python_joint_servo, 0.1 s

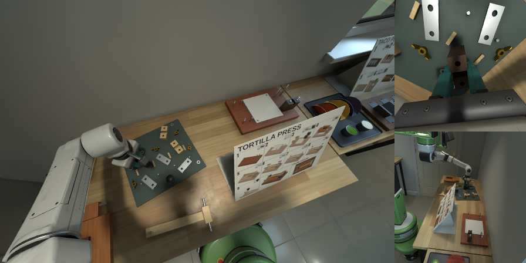R joints -82 76 109 69 -83 -67 -51, 715 376 63, 0 0 -100, -87 49 0, 30. Torso joints 578. Base. Head -17 63. Camera 503 177 619, 43 -13 -89, -29 -96 0
arm.servo_j([-1.439, 1.326, 1.903, 1.197, -1.452, -1.175, -0.881])
arm.gripper.move(0.030)
torso.move(0.578)
base.move(0.000, 0.000, 0.000)
head.move(-0.299, 1.100)

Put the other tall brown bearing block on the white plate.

arm.servo_j([-1.443, 1.348, 1.910, 1.219, -1.468, -1.178, -0.894])
arm.gripper.move(0.024)
head.move(-0.298, 1.100)
